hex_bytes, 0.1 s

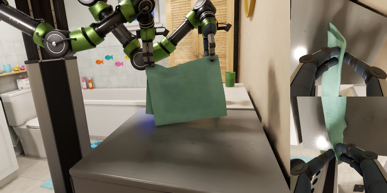R 14 77 857, 0 100 0, -15 0 -99, 4, tips 0 -15 145, 12 4 146, -12 9 145. L 253 76 816, -1 97 -26, -16 -25 -95, 4, tips 0 15 145, 12 -4 146, -12 -7 146. Camera 1191, -2 25 97, 100 9 0

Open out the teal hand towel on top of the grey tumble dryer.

800800800800800800FFF800800800800800800800800800800800800800800800FFF800800800800800800800800800
